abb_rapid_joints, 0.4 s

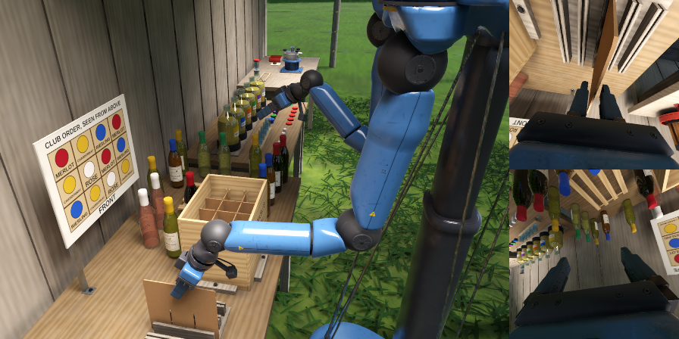R joints 26 -11 142 0 -80 0, 443 -392 454, 70 -34 -63, 44 90 0, 94. L joints 7 2 88 4 -59 -9, 559 263 187, 52 0 -86, 0 100 0, 24. Torso joints 831. Base. Camera 200 920 922, 20 -86 -47, -98 -22 -2
T_ROB_R: MoveAbsJ [25.9,-11.1,142.3,-0.2,-80.0,0.0], vmax, fine, tool0;
T_ROB_R: g_MoveTo 94.0;
T_ROB_L: MoveAbsJ [7.3,1.9,88.4,4.2,-59.5,-8.5], vmax, fine, tool0;
T_ROB_L: g_MoveTo 24.0;
Set_torso [831.4];
Set_base [0.0,0.0,0.0];

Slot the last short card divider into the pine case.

T_ROB_L: g_MoveTo 0.0;
Set_base [0.1,0.1,0.0];
